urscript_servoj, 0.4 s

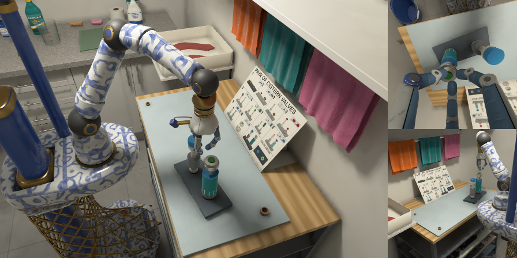R joints -19 30 -73 95 29 76 -107, 421 -246 1139, 0 -1 -100, 66 75 -1, 18, tips 0 -19 146, 14 8 145, -14 8 146. Torso joints 584. Base. Camera 196 -816 1815, 23 68 -70, 95 -32 0
servoj([-0.3260, 0.5194, -1.2671, 1.6585, 0.4981, 1.3348, -1.8685])
rq_move(224)
set_thumb([0.000, -0.019, 0.146])
set_index([0.014, 0.008, 0.145])
set_middle([-0.014, 0.008, 0.146])
set_torso([0.584])
set_base([0.000, 0.000, 0.0000])

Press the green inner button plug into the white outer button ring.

servoj([-0.7726, 0.3048, -1.5980, 1.8457, 0.3027, 1.3128, -1.7540])
rq_move(149)
set_thumb([0.000, -0.037, 0.146])
set_index([0.033, 0.019, 0.146])
set_middle([-0.032, 0.018, 0.146])
set_base([0.000, 0.000, 0.0002])
